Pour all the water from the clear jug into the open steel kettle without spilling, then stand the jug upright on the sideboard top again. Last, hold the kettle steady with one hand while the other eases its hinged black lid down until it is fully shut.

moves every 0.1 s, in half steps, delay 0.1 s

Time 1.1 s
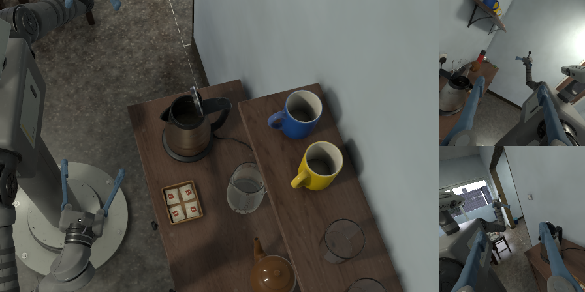C567 R434845381512507599598515488124e374900290 L427847499525507403413458475124e399925562

hold
Re505506503
Re516516508
Re526526513
R502502501e529526516 L502502499
R512508503498504501500e518514509 L513508499504500499500
R524516504495508505500e506496500 L528516497509500496500
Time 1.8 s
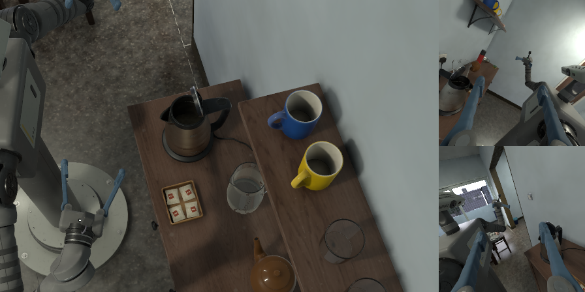C567 R434845381512507599598515488124e378904292 L427847499525507403413458475124e399925562

R543528509487512509500 L551526495518498494500
R561540512482518512500 L574538493525498492500
R581554515477524515500 L598550491534496490500
R590560518477528517500 L610558492538496489500
R587558517477526515500 L603556492536496489500
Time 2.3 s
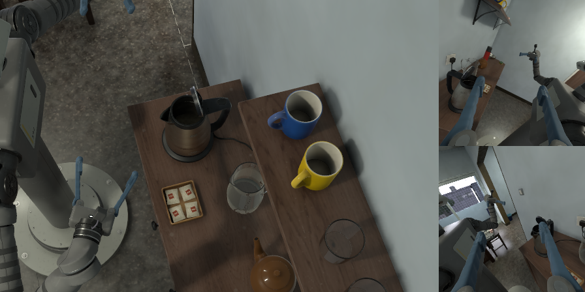C567 R445853384522519596595520475124e377894288 L441854497526521406411468468124e397918569

R577552514480524513500 L591550493532496490500e507450529
R568546510482522512500e502418486 L580544494527496491500e511456520
R566544507482522512500e524450496 L578540494527496491500e516456517
R568544508482522512500 L578540494527496491500
R572544511482524512500 L582542495527494491500
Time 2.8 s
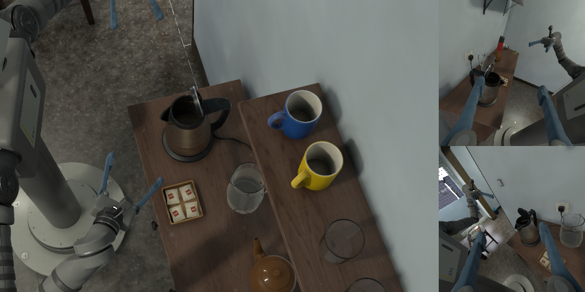C567 R461864386533535588587525457124e381880286 L459865496529540413410482461124e400907574

R579550515480526513500 L584542495528494489500
R589558517475528516500 L586544494530496489500
R600566520473532518500 L580540494527496491500
R606570520470534519500 L563532496521496491500
R606572520470534519500 L542520499514496493500
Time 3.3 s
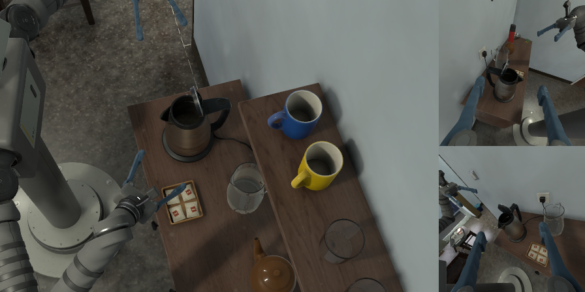C567 R479876389543553573574526438124e401884293 L477874494534555423410496457124e406898575

R607572518470534519500 L521510499507498496500
R607572518470534519500
R607572518470534521500
R606570520470536521500
R606570520468536518500
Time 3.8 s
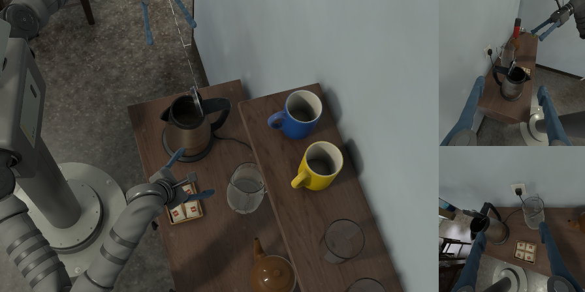C567 R499889393548571552555521420124e419883304 L480876494536558426410500457124e407897574

R604570520468534518500
R605570518468534518500
R597566516473532518500
R585558514475528516500
R569546512478522511500
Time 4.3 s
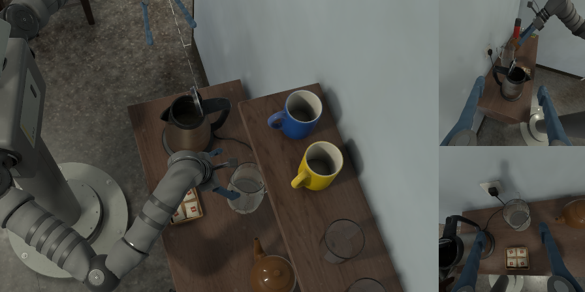C567 R523906397545587521530508405124e442876327 L480876494536558427410500456124e407897574

R551534510483518508500
R533522507488512505500
hold
hold
hold
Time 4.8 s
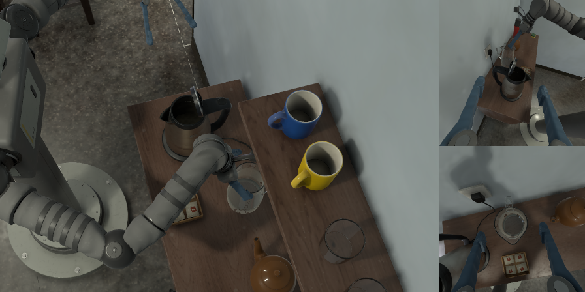C567 R532911398541591508520500402124e447873336 L480875494536557426410500456124e407897574

hold
R503510503
R509524505
R515542506
R521556506500498500500
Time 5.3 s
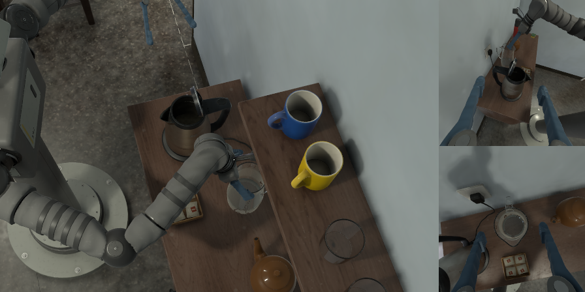C567 R533915399541591508520500402124e448875337 L480875494536557426410500456124e407897574

R525566507
R527568507
R525556507
R520542503
R512524503
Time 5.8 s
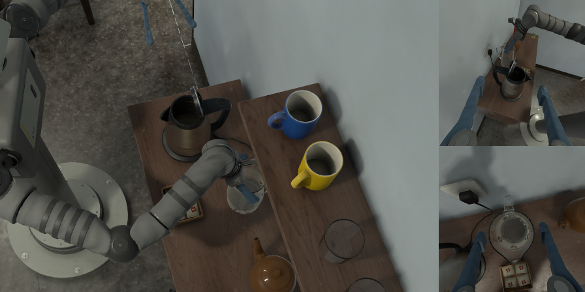C567 R538927400541591508521500402124e449881341 L480875494536557426410500456124e407897574

R504512501
hold
R500500500500500500460
R500500500500500500460
R500500500500500500460
hold
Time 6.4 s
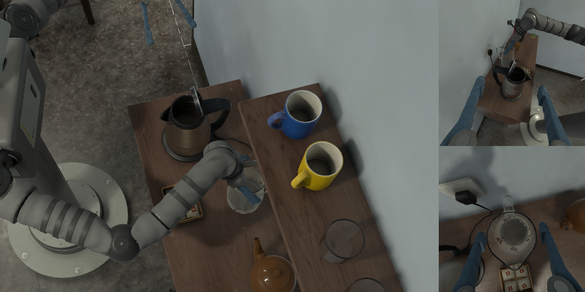C567 R539929400541591508521500402124e449882341 L480875494536557426410500456124e407897574

hold
R500500500500500500460
R500500500500500500490
R500500500500500500490
R500500500500500500490
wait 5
R500492500500498500500
R498484499500494500500
R494480498500484500500
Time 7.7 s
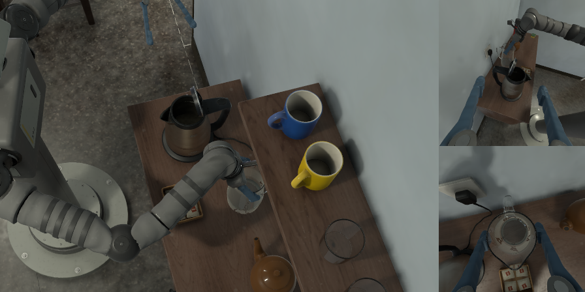C567 R539929400541591508521500402107e449882341 L480875494536557426410500456124e407897574

R490480497500474500500 L500500500
R488480499502466499500
R484484500502460499500
R480482497501456498500
R480482497501452498500e488504476
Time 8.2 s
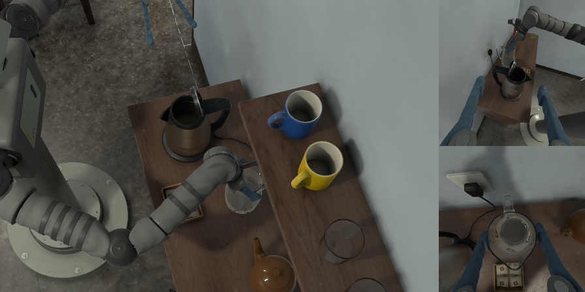C567 R537927400537591518542501409107e447881337 L480876494536557426410500456124e407897574

R480484497501452498500e489504480
R480490497501452498500e490504483
R480494497500452500500e493498486
R480492497501452498500e495494488
R486492498500452500500e499490496
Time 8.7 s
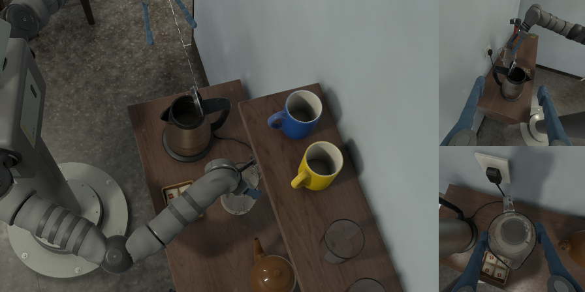C567 R532926399529591530571500430107e445882334 L480876494536557426410500456124e407897574

R490492499501454498500e503488503
R494492500500454500500e509486513
R496492501502454499500e510484517
R498492499501454498500
R498494501501452498500
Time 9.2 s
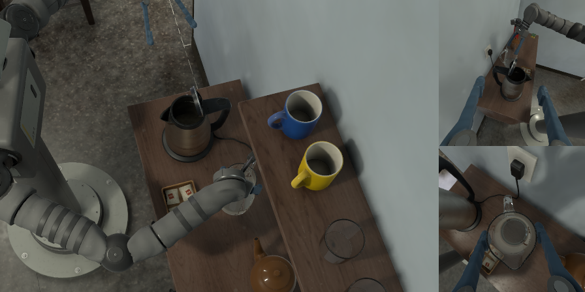C567 R531926399518591538590500456107e447880335 L480876494536557426410500456124e407897574

R496496499501454498500
R496494499501454498500
R496494499501458498500
R498498499500464500500
R498504501500476500500
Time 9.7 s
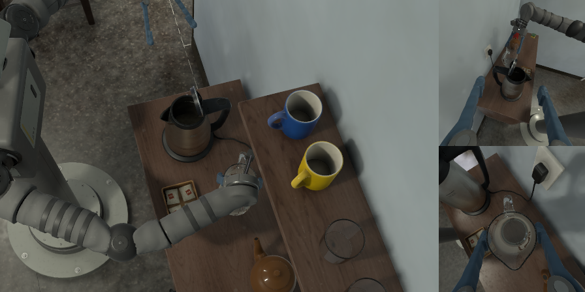C567 R530926399505591542599500489107e450876341 L480876494536557426410500456124e407897574

R499518502500484500518
R498516499
hold
hold
hold
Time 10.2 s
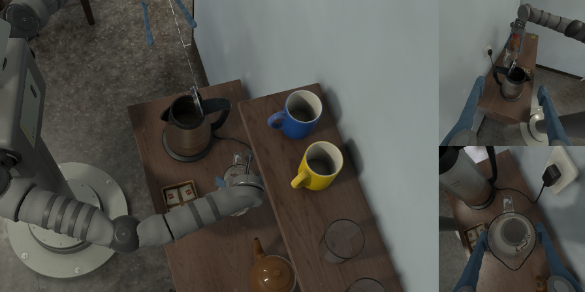C567 R530928400500591542600500501120e451876345 L480875494536557426410500456124e407897574

R500506500
R500502500
R499490496502502499500
R501474488505504497500
R502450478510510494500
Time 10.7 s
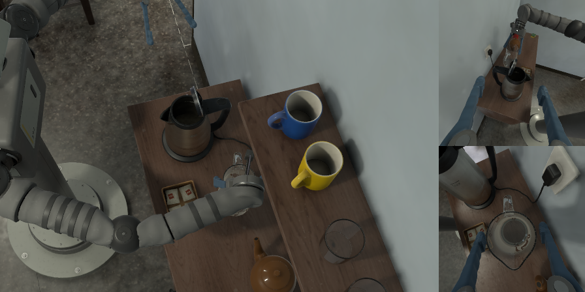C567 R530928399500591542600500501124e451876345 L480876494536557426410500456124e407897574

R502434469514514493500
R498436468522522489500
R494450469526528486500
R490478477529532483500
R485498486531532483500
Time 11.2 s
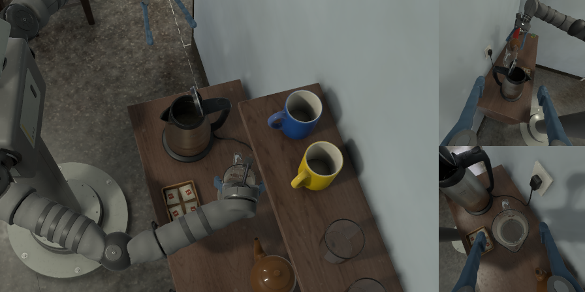C567 R530916393514584553599493486124e443879328 L480875494536557426410500456124e407897574

R482512491533532484500
R481518493534532482500
R481520493534534482500
R481520493534534482500
R482520491534534482500
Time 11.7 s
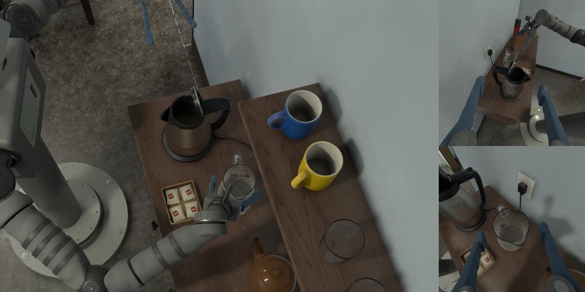C567 R526919391538567564591487460124e426895313 L480875494536557426410500456124e407897574

R482520491534532482500e415576463
R482520491534532482500
R482522491534532482500
R480524490534534482500
R478532490532534482500
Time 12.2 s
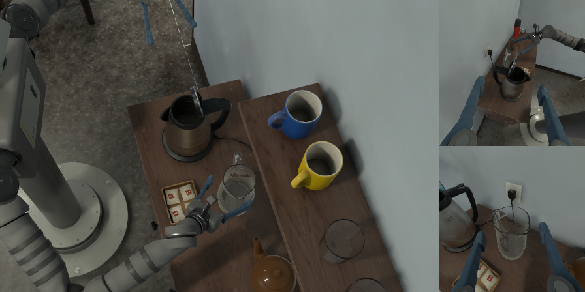C567 R523924389561545565576488436124e409910307 L480875494536557426410500456124e407897574

R470554494532532482500
R466576495532532482500
R464586497529530483500
R466584495527526484500
R472568495520520489500
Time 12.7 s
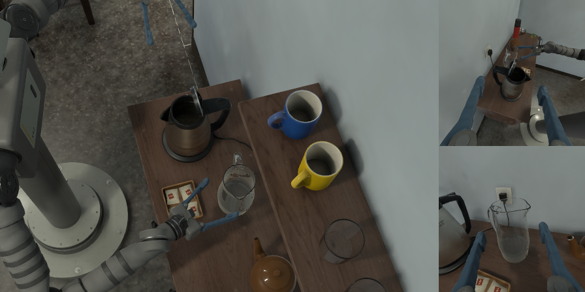C567 R516936388580522556558496419124e390930312 L480875494536557426410500456124e407897574

R481552495513516491500
R488530497507510496500
hold
hold
hold
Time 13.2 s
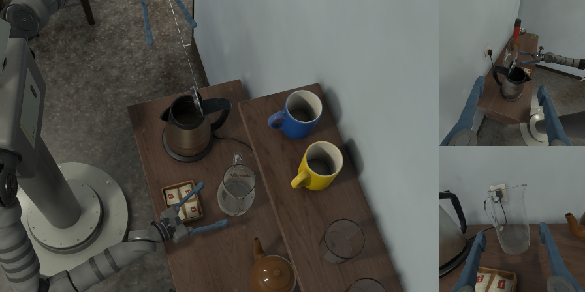C567 R513945387585514551551500414124e382938318 L480875494536557426410500456124e407897574

hold
R511506507
R523512516
R542520528500502500500
R556524538
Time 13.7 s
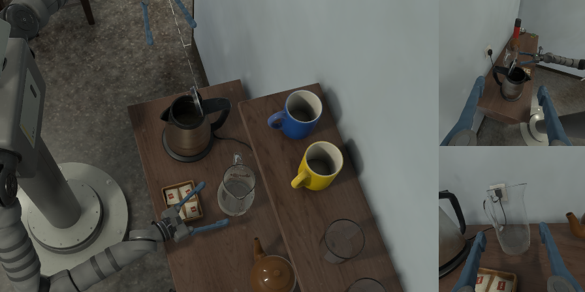C567 R514946388585514551551500414124e384939319 L480875494536557426410500456124e407897574

R561522541
R561516537
R550512530
R541508523
R534506519
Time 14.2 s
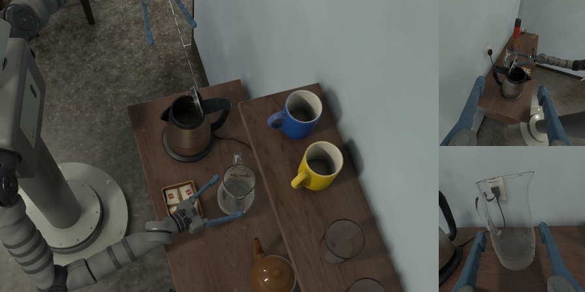C567 R526950396585514550550500414124e395942328 L480876494536557426410500456124e407897574

R527504515
R518504511
hold
R504500501
R502500501500500500460
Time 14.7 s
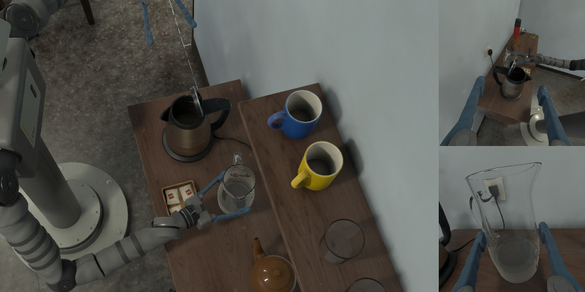C567 R531951399585514550550500414124e400942332 L480876494536557426410500456124e407897574

R500500500500500500460
R500500500500500500460
hold
R500500500500500500460
R500500500500500500490
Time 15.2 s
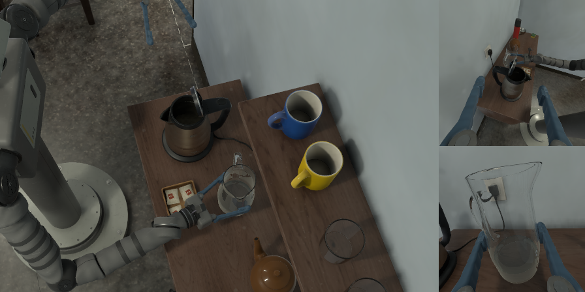C567 R531951399585514550550500414115e400942332 L480875494536557426410500456124e407897574

R500500500500500500490
R500500500500500500490
hold
hold
hold
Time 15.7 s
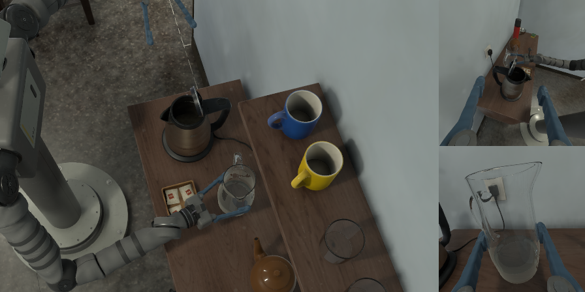C567 R531951399585514550550500414115e400942332 L480876494536557426410500456124e407897574

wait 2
R500492500
R500482500
R500468500
R496452501
R486438507504496499500
R467430514508490500500
R444430524514484502500
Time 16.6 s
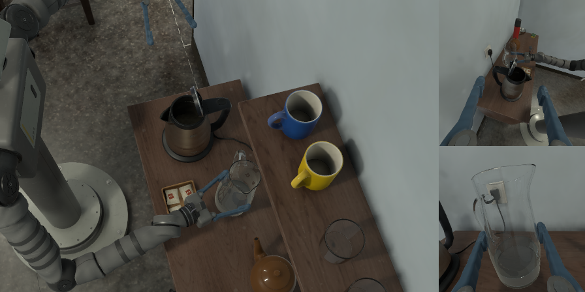C567 R531946399585515550551501414115e399942332 L480876494536557426410500456124e407897574

R420436535519476505500e483462433
R396442549525468509490e482442412
R386440548527466509490e481432408
R378440553528464512490e485424409
R378438553528464512490e488426422
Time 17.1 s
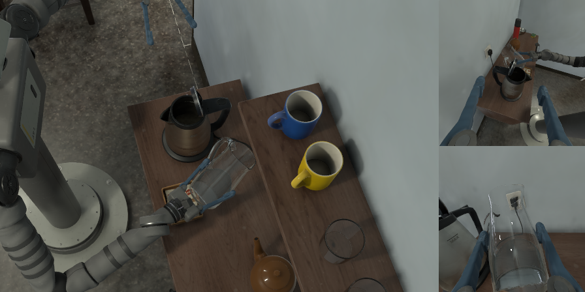C567 R514933407575511565564514424111e395935319 L480876494536557426410500456124e407897574

R378440553528464512490e479452445
R376440552528464512500
R374440555528462512500
R376436552528464510500
R376438552528464510500
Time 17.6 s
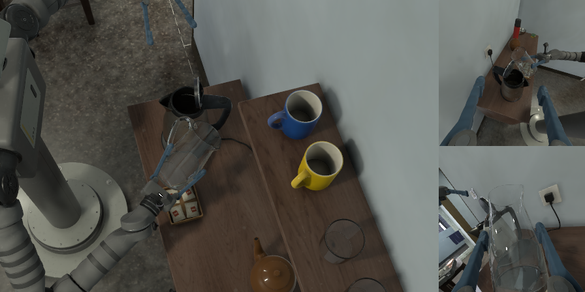C567 R486920419552502585580535450111e388928309 L480876494536557426410500456124e407897574

R376438552530464510500
R378440553530464512500
R384440554529464514500
R403446555525462515500
R426452559522462518500
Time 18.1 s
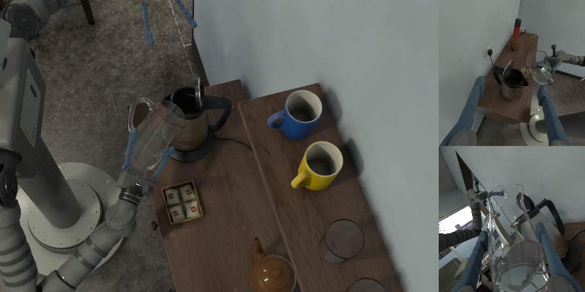C567 R463910429532489594585547477111e381933312 L480876494536557426410500456124e407897574

R453462562518460519500
R470468565515460523500
R481470563513460522500
R485470564510460523500
R487470563510460523500
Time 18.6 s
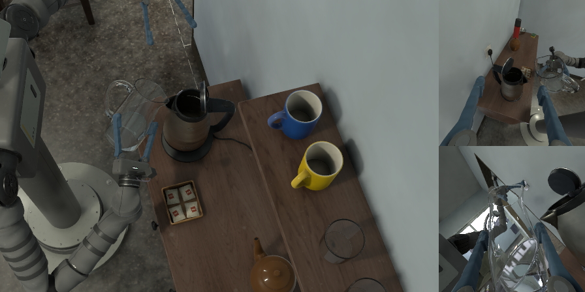C567 R452901443503479598579560511111e395938323 L480876494536558426410500456124e407897574

R487472563511460522500
R487472558509464521500
R488474555509468519500
R490478547508472517500
R492482537507478514500
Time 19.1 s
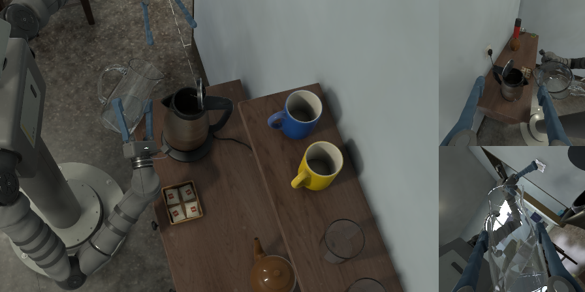C567 R450896455480471594564569535111e409940337 L480876494536558426410500456124e407897574

R495484528505484512500
R495486519503488511500
R497490512
hold
R499496502
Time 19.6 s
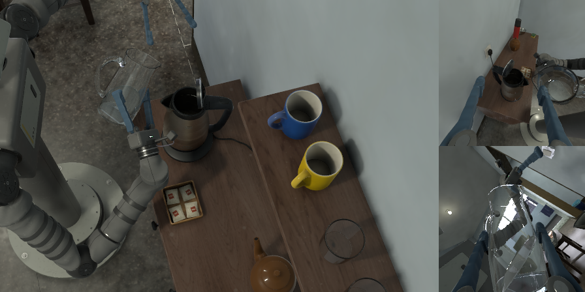C567 R449894460472467590555572543111e413940342 L480876494536557426410500456124e407897574

hold
hold
R500498494501502502500
R502500484501506502500
R504504470502510501500
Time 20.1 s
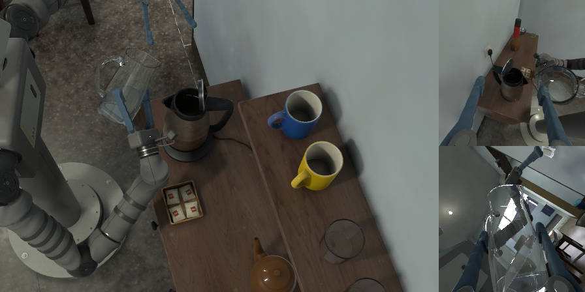C567 R449895460473467590555572543111e412940341 L480876494536557426410500456124e407897574

R505506458502516499500
R505510443503522497500
R506512431505526497500
R508516417505530495500
R511520406506534493500 L502500501
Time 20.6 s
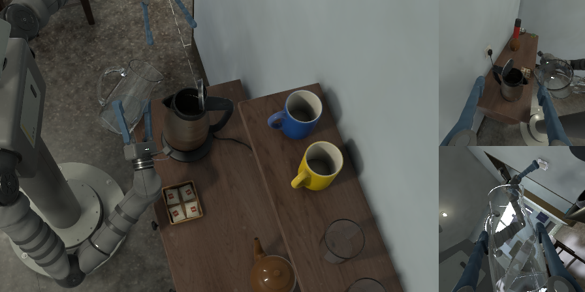C567 R450897448485466593563569535111e399942331 L480876494536557426410500456124e407897574

R511522397505538491500 L509504498498504501500
R512524393505538489500 L519512497495506505500
R512524392505538489500 L536524495490514508500e529522477
R512522392506538487500 L553536494485518510460
R514522394506538487500 L572554486478524511460
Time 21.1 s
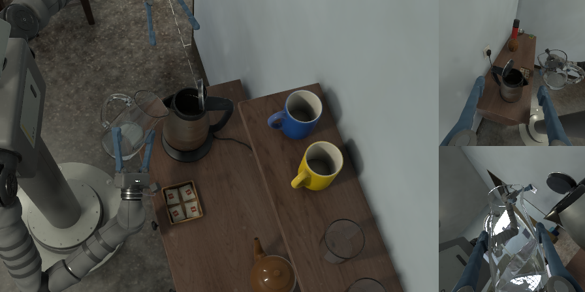C567 R452902429506464593575563519111e380942322 L483877494532556423409497460124e409899573

R514522400506536487500 L584570479472528511460
R520522410504534486500 L588584472470528511500
R524520419504534486500 L588592465469526508460
R527520431502534486500 L583598462472522505470
R530520440502534486500 L577602458472518503500
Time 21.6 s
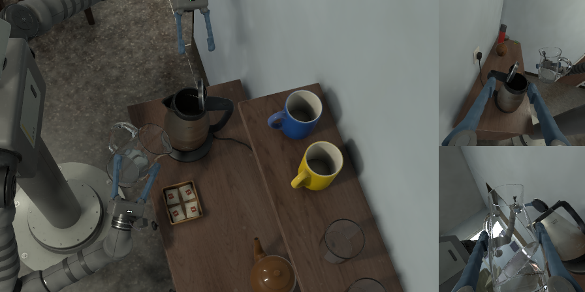C567 R456908406528461588585553497111e359943321 L502894489509539408403483483070e424907558

R533518447500534485500 L572606455473514501500
R534518451500534485500 L566610453475510502500
R533518453498532485500 L558614451478506498500e547528415
R535518453498532485500 L554614454482504497500
R535518453498530485500 L542606457485500494500
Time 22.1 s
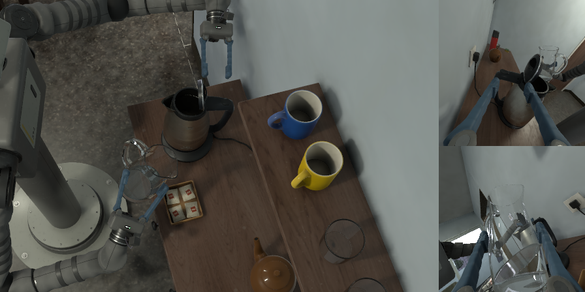C567 R463913395544459580587542474111e352946328 L516916479499520402402480497059e435913541

R535516453498530485500 L535592464489498495500
R533516453495530486500 L524572473493498494500
R534516451495532486500 L517552482
R536516452495532486500 L511530490
R537516454493530486500 L505520495500498500500
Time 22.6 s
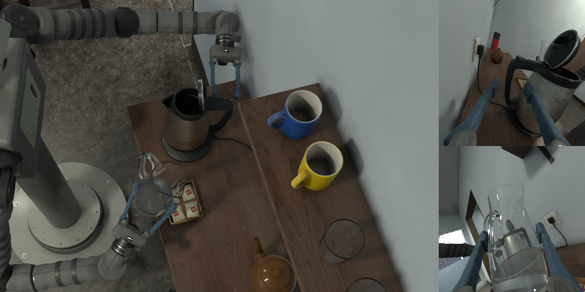C567 R470918384556456570583531453111e350950335 L522933473500513401401483498059e440913530

R539518454493530488500
R537518454493530488500
R535516453493530488500
R536516452492530490500
R538516452492530490500
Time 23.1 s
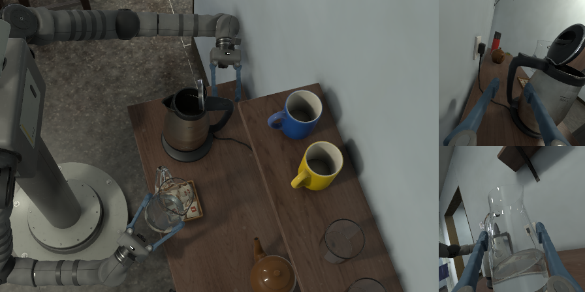C567 R477922374566455560573519434111e351954342 L523934472500513401401483497059e440913530

R536516452492530490500
R536516452492530492500
R536518450492530492500
R538524450492530492500
R538528450492530492500
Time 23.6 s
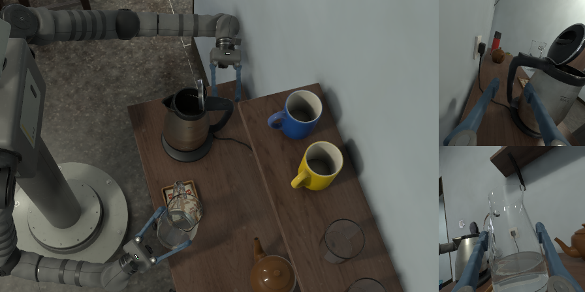C567 R485927363575455548557509418111e354957349 L523934472500513401401483497059e440914530

R536532452493526494500
R533530455495524497500
R529532460495520497500
R528528466497518497500
R522524473497514497500
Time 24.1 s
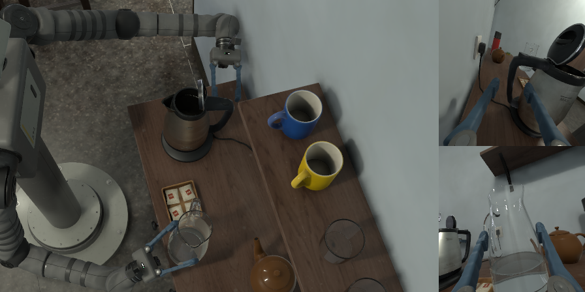C567 R492934353581455536541502409111e360959355 L523934472501513401401483497059e440914530

R515516481
R509508490501504498500
R505502495
hold
R502494501501502496500
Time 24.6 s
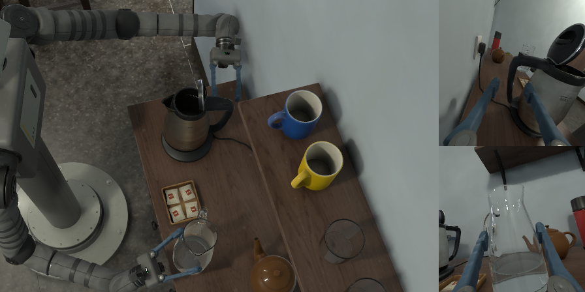C567 R494938350583455533537501407111e362959356 L523934472501513401401483497059e440914530

hold
hold
hold
R500500500503500495500 L500502492502500501500
R498504499506500493500 L501506482501500502500
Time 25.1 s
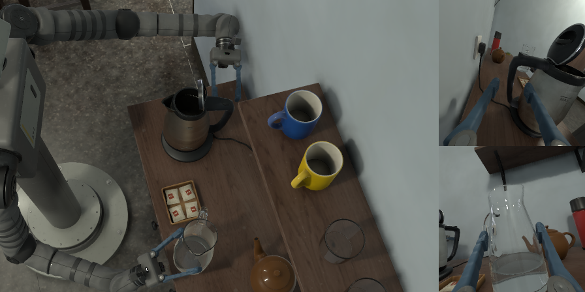C567 R494938350583454532536500407111e362959357 L523934472501513401401483497059e440914530

R497512497509498490500 L500510467503500505500
R497518497511498490500 L501514459502500507500
R497522497513498489500 L503514451502500507500
R496526499511500490500 L501514449
R496522501508500492500 L501512449
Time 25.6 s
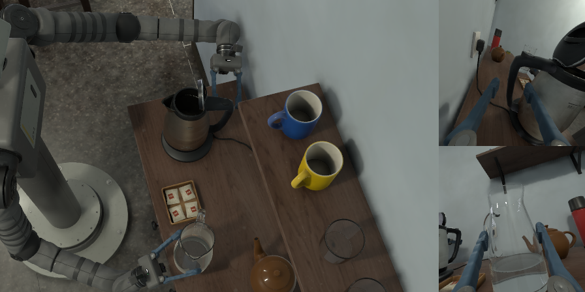C567 R493942349579447530537504407111e366960360 L523936465500515401402480497059e440915526

R496520499506500493500 L499510450501500502500
R498516499 L499506456
R498512499 L500506467
L501504480
hold
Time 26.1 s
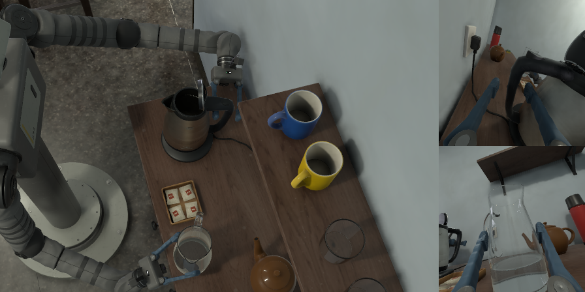C567 R493947349578443528537505407111e368960361 L523938455500516401402478497059e441917522

R502498501502500499500
R500502500500500500514 L500500500500500500460
L500500500500500500460
L500500500500500500460
hold
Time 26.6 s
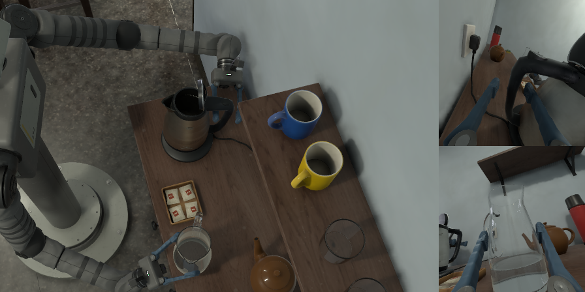C567 R492947349577443528537505407111e368960361 L523938455500516401402478497059e441917522

L500500500500500500460
L500500500500500500464
hold
hold
hold
